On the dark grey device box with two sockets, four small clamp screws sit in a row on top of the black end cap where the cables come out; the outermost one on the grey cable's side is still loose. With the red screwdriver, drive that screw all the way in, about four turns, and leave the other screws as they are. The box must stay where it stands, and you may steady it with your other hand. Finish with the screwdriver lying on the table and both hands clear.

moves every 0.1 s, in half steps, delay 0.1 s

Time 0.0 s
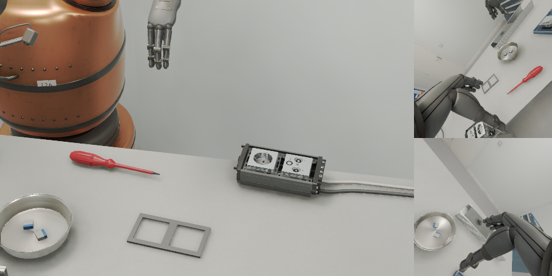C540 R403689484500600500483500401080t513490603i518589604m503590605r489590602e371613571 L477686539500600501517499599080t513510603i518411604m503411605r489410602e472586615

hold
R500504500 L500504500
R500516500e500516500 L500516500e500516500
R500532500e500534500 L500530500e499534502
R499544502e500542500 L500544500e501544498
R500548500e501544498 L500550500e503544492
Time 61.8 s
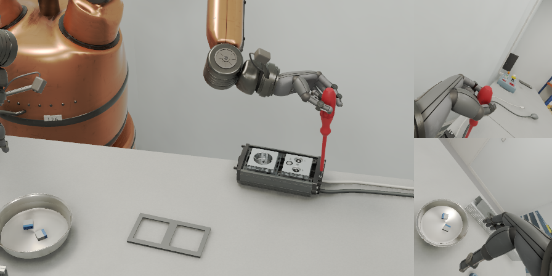C540 R403714484500600500483500401080t513490603i518589604m503590605r489590602e371639571 L558693501574529439436500423010t515478604i514448604m505462557r491465550e503654580

L491506492501450503500
L496504495500466500500t497497501i499500502m500501505r500501506
L498504499500484500500
L501504498t498496501i499501501
Lt500494499i501506498r500500501
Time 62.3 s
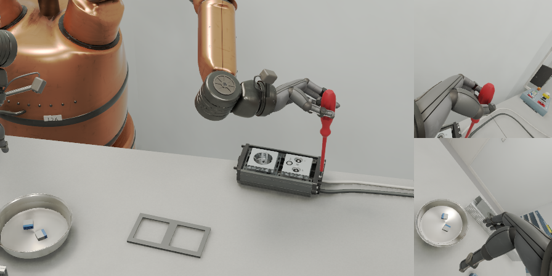C540 R403714484500600500483500401080t513490603i518589604m503590605r489590602e371639571 L558694501587529461459500409010t513477605i513446606m506463561r491466555e498663567

L501504498t502478492i504523490m500500499r500500498
L501506498t504465481i507534479m500500497
L503508499t504461477i508536476r500500497
L502512501500502500500t504460476i508535476m500500498
L502514501500508500500t504462477i508534477m500500498r500500498
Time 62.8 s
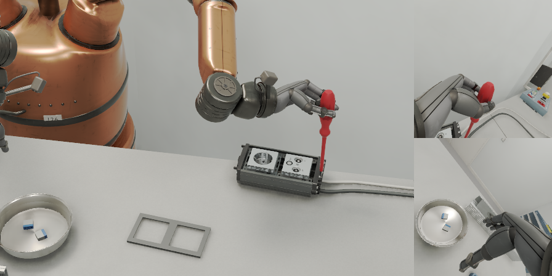C540 R403714484500600500483500401080t513490603i518589604m503590605r489590602e371639571 L558695501587529460458500409003t516472603i514451604m506462557r491466553e498664567

L503516499500522500500t503463478m500500498r500500498
L503518499500538500500m500500498r500500498
L505516503501550503500
L506512502501560503500t500467480i507532478m500501501r500499498
L506512499500566500500e524452583
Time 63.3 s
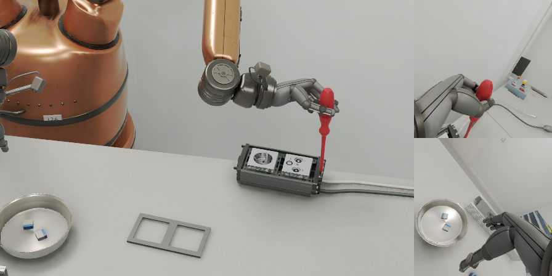C540 R403714484500600500483500401080t513490603i518589604m503590605r489590602e371639571 L558696500567529432428501430000t518470602i514453603m506461551r491466550e504653582

L504512501500572500500e522458586
L504512501501576503500t499466480r500499498e517466586
L504512501501578503500e520484583
L503512499502578501500e531512580
L500514500502576501500
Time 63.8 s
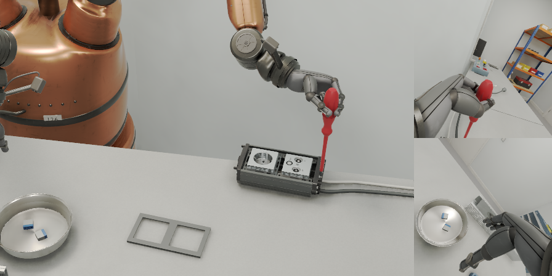C540 R403714484500600500483500401080t513490603i518589604m503590605r489590602e371639571 L557696499508529405400501492000t518470603i514453603m506461551r491465548e510646604

L502514501501570503500
L503516502501566503500
L509516504502560501500
L514514507502554501500e531672518
L512516508502546501500
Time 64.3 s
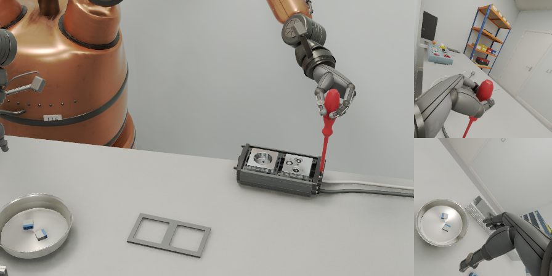C540 R403714484500600500483500401080t513490603i518589604m503590605r489590602e371639571 L557697499454530416412500548000t518470602i515453603m506461551r491465547e523680619

L502514504500540500500
L499514502500524500500
Lt497466480r500499499
L500514500
L500514500502502501500
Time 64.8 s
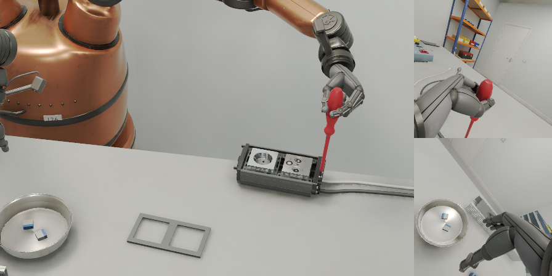C540 R403714484500600500483500401080t513490603i518589604m503590605r489590602e371639571 L557697500440529425422501563000t518470602i515453603m506461551r491464547e523690614

hold
hold
hold
L498514499e502488501
Le502476501
Le499470497
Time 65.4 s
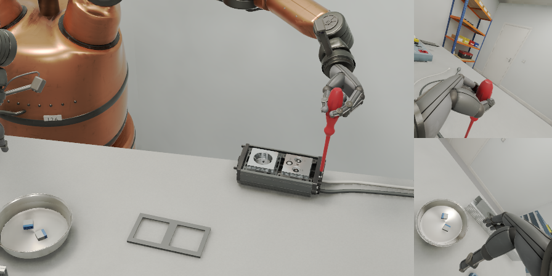C540 R403714484500600500483500401080t513490603i518589604m503590605r489590602e371639571 L557697500440529426422501563000t518470603i515453603m506461551r491464546e523687614

Le498470496
Le499458494
L500514500e498468496
Le497472493
Lt496466480i506532478e497472491
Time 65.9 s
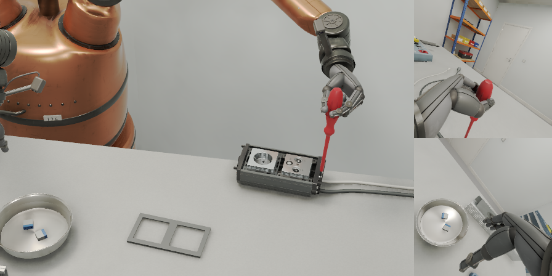C540 R403714484500600500483500401080t513490603i518589604m503590605r489590602e371639571 L557697500440529426423501563000t518470603i515453603m506461551r491464546e522678613

Le497476491
Le495474489
L501512498e494476487
Le496486492
hold
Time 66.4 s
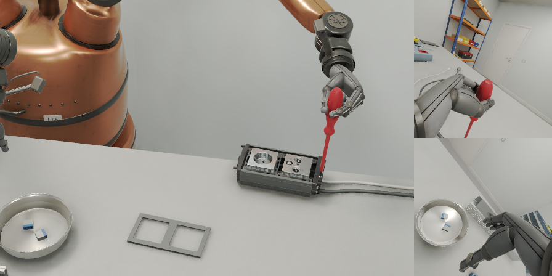C540 R403714484500600500483500401080t513490603i518589604m503590605r489590602e371639571 L557697500439529426423500563000t518470603i515454603m506461551r491464546e521671610

hold
hold
L499506502t497478490i503521489
L501502503t499496499i500504499m500500501
L502500501500498500500t500502500i500499500
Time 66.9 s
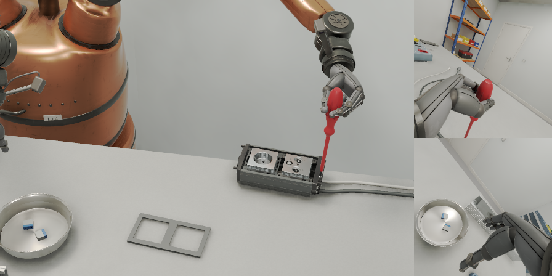C540 R403714484500600500483500401080t513490603i518589604m503590605r489590602e371639571 L557697500439529426423500563001t518471603i515453604m506461551r491464546e520670611

L501500503500494500500t500503500i500497500
L498498503500482500500t500503500i500497500
L496496502500468500500
L494494501502452501500t499503500i500497500m500501501r500500501
L493494503502440501500i500499500
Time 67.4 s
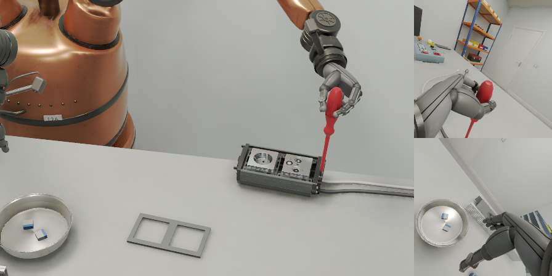C540 R403714484500600500483500401080t513490603i518589604m503590605r489590602e371639571 L557696500459529414410500543008t518475603i515448604m506461552r491464547e521669619

L492496504502434501500e506530528
L495496504502430501500t499501500i500499500m500500502r500501502e499496487
L494492498500424500500m500500502e489456445
L491490496501418498500e479444405
L492492497501412498500t498501501i499498501m500501503r500501502
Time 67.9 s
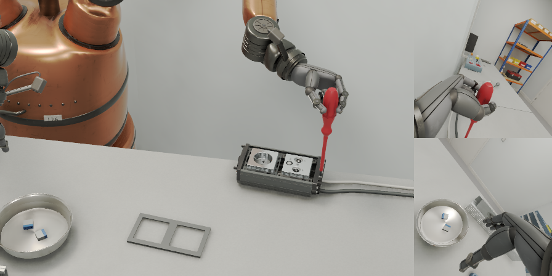C540 R403714484500600500483500401080t513490603i518589604m503590605r489590602e371639571 L557694500523530407403499476010t517477603i515447604m506462554r491465549e519665611

L494496498500410500500t498502501i499497501m500501504r500501503
L495498497500414500500t498502501m500501504r500501504
L494500494502422501500i499498500m500500504
L494500494502434501500t498501500m500500503r500500502e450542387
L495502497501448498500i499499500r500500502
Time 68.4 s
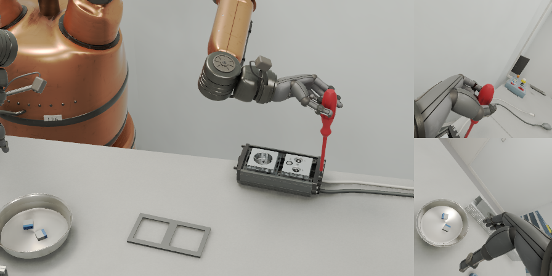C540 R403714484500600500483500401080t513490603i518589604m503590605r489590602e371639571 L557694500579530447445500417013t515479604i513443605m506463560r491466553e509672578

L498504499501466498500t498496500i499503500m500500503r500500502
L500500500500484500500
L502502501
Lt500496499i501504499
L501502498t502480493i504520492m500500498r500500499
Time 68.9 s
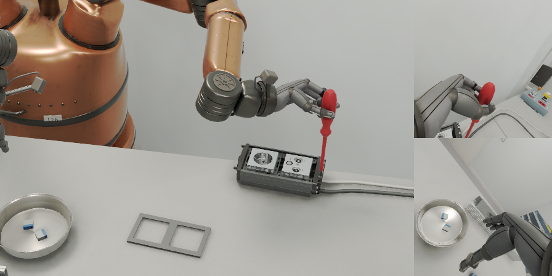C540 R403714484500600500483500401080t513490603i518589604m503590605r489590602e371639571 L558695501587530461459500409010t513477604i512444605m506463562r491466555e504675570

L501504498t504466484i507533483m500500497r500500498
L503506499t505462479i507536478
L502510501500502500500t504463479i506532480m500500498r500500498
L502514501500510500500t504462478i506531480m500500498r500500498
L503516499500522500500m500500498r500500498
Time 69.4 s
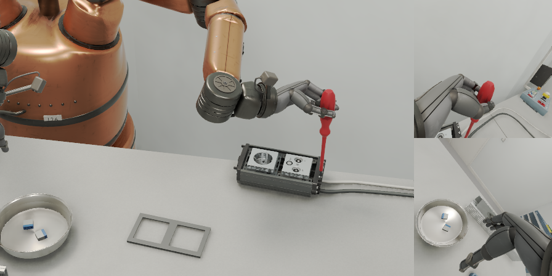C540 R403714484500600500483500401080t513490603i518589604m503590605r489590602e371639571 L558695501586529458456500410003t515472603i514451603m506462556r491466552e505675571

L504516501500536500500m500500498r500500498
L506516502502550501500t502465480i506532480r500500498
L505514503501560503500e547476599
L505514503501566503500m500502500r500499498
L506512502500572500500
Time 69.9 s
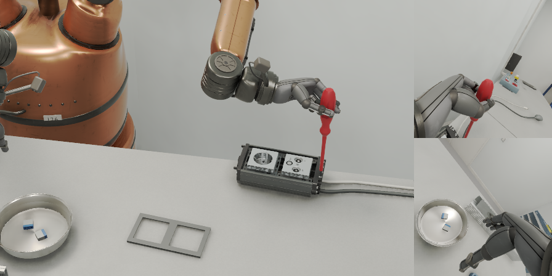C540 R403714484500600500483500401080t513490603i518589604m503590605r489590602e371639571 L558696500558529424420500440000t518470602i515452603m506461551r491466550e516668593

L506510502500576500500
L506510502501576503500t499467480m500501502r500499498e516488602
L504510501501576503500e513508588
L504510501500576500500
L506510502500576500500
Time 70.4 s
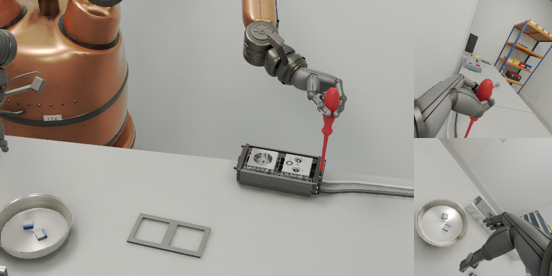C540 R403714484500600500483500401080t513490603i518589604m503590605r489590602e371639571 L557697500502529404400500498000t518470602i515453603m506462550r491464547e520665614

L506510502500572500500
L504510501500564500500t498468481
L503510499500556500500
L503510499502548501500
L502510501502534501500
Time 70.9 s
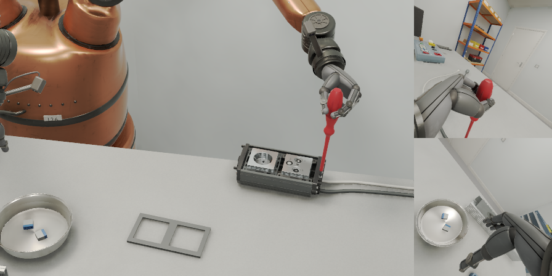C540 R403714484500600500483500401080t513490603i518589604m503590605r489590602e371639571 L557697500445529422418500558000t518470602i515453603m506462550r491464547e522676615

hold
L499510502500506500500
hold
Lt497468480
hold
L499508502t497480491i503518491m500500501
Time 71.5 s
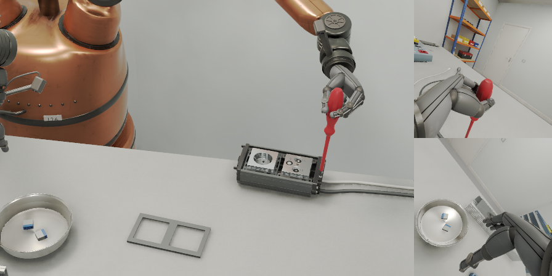C540 R403714484500600500483500401080t513490603i518589604m503590605r489590602e371639571 L557697500439529426423501563000t518470602i515453603m506462550r491464547e522677613

L501506503t500498500i500502500
L502502501502500501500t500502500i500498500
L501502503502498501500t500503500i500497500
L499500502502490501500t500503500i501497500
L498496503502476501500i500498500
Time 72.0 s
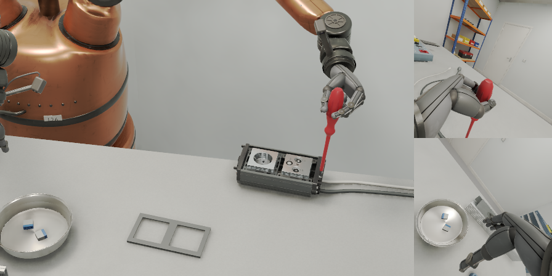C540 R403714484500600500483500401080t513490603i518589604m503590605r489590602e371639571 L557697501441529425422500562005t519474603i514450604m506461551r491464547e522676614

L496490502500460500500t499503500i500498500m500500501r500500501
L493490503500444500500t499502500i499500500
L492492502500434500500
L492494502500426500500t499501501i500499501m500501502r500501502
L491494499502420501500t498501501i500498501m500502503r500501502e477436444
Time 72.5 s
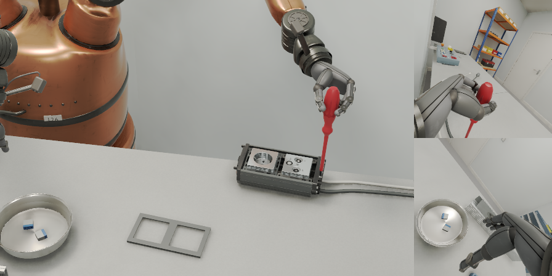C540 R403714484500600500483500401080t513490603i518589604m503590605r489590602e371639571 L557695500482529406402500519009t518476603i514448604m506461552r491464548e519664619

L491492499500414500500t498501501m500501504r500501503e473446410
L494490498500410500500t498501500i500498500m500501504e476482391
L494494498500410500500t498501500i499498500m500500504r500501503e478518377
L493500496502414501500t498501500i499497500m500500504r500501503
L493500493502420501500m500500504
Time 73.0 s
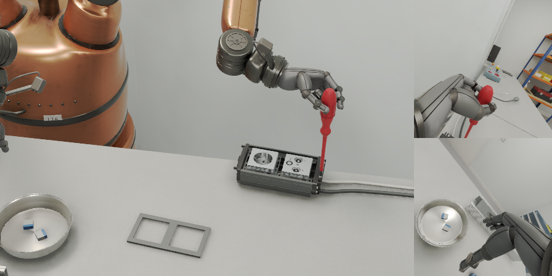C540 R403714484500600500483500401080t513490603i518589604m503590605r489590602e371639571 L558694501556529422419500442011t515478604i514445605m506463558r491466552e513661591

L493500493502430501500t498501501m500500502r500500502
L493502496500444500500i500499501m500500502
L495504497500462500500t499496501i500502501m500500502r500500502
L498504499500482500500t499495500i500503500
L502504501500494500500t500494500i500505500
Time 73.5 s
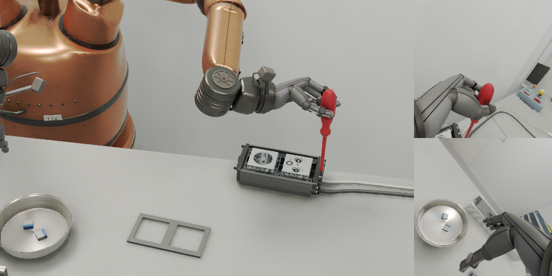C540 R403714484500600500483500401080t513490603i518589604m503590605r489590602e371639571 L557694501587530460458500409011t513478605i513443606m506463561r491466555e503671570

L503502499
L501502498t500488496i501512496r500500499
L501504498t503473488i505527487m500500498r500500497
L503506499t505461477i508538476m500500497
L503510499500502500500t505461477m500500498
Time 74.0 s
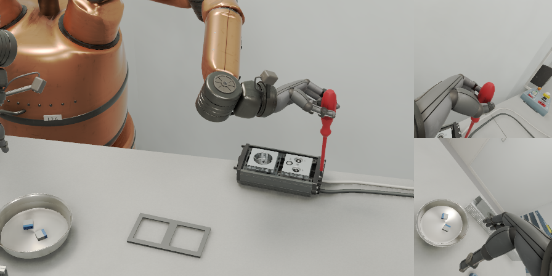C540 R403714484500600500483500401080t513490603i518589604m503590605r489590602e371639571 L558695501587529461459500409004t514473604i513448604m506463560r491466554e503671569

L501514498500506500500t504463478i508534479m500500498r500500498
L502516501500520500500i506531480m500499498r500500498e525500531
L503516502500534500500t502465479r500500498
L506516502499548502500r500500498
L507514500499558502500
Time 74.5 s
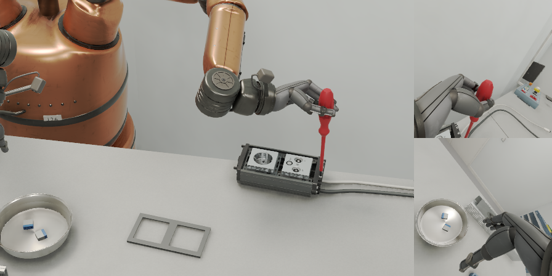C540 R403714484500600500483500401080t513490603i518589604m503590605r489590602e371639571 L558696501581529449447501415001t517470603i515453603m506460554r491466551e507670576

L506514502500566500500t500466479i505529481m500502500r500499498
L506514502500570500500e530466604
L506514502501574503500e524474605
L506514499501576503500r500499498e518484599
L504512501499578502500e518506589
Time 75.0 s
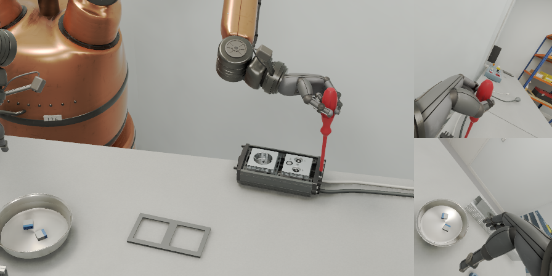C540 R403714484500600500483500401080t513490603i518589604m503590605r489590602e371639571 L558696500531529409405500468001t517470603i515453603m506460553r491465549e516658607

L504512501500578500500e521532581
L504514501500576500500
L504514501501572503500
L506514502501566503500
L506514502500558500500
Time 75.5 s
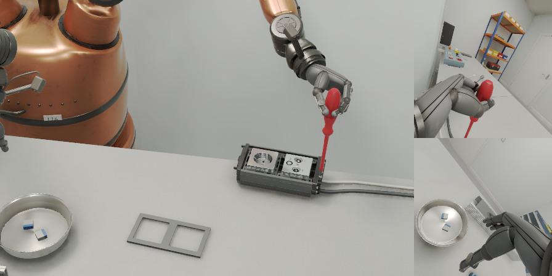C540 R403714484500600500483500401080t513490603i518589604m503590605r489590602e371639571 L557696500467530410406500535001t517470603i515454603m506460553r491464547e521672619

L504514501500548500500
L500514500501538503500t499466479m500502500r500499500
L498514499501522503500
hold
hold
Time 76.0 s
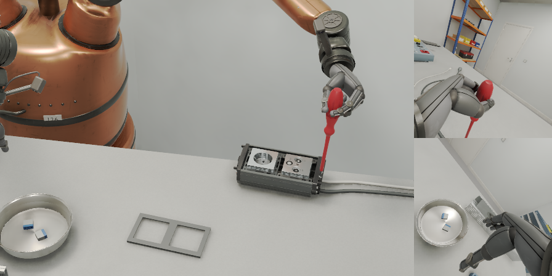C540 R403714484500600500483500401080t513490603i518589604m503590605r489590602e371639571 L557697500440529426423500563001t517471603i515454602m506460553r491464547e522680613

L499508502t500468483i504525485
L501504503t498484494i501512495m500501500
L501502503502498501500t500501500i500500501m500500501
L501502503500494500500t500502500i500498500
L499500502500482500500t501503500i501497500
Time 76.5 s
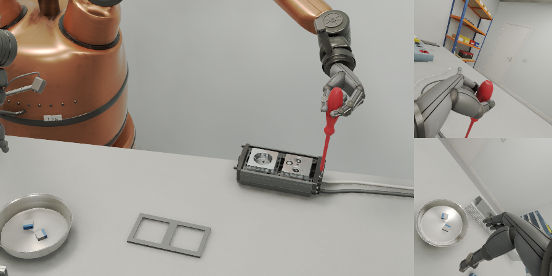C540 R403714484500600500483500401080t513490603i518589604m503590605r489590602e371639571 L557697500440530425422500562004t517473603i515452604m506460553r491463547e522680614

L497496501502468501500t500502500
L493492503502450501500t499502500i500498500r500501501
L492490502499436502500t499502500
L490492501499428502500m500501501
L493494500500420500500e465408443
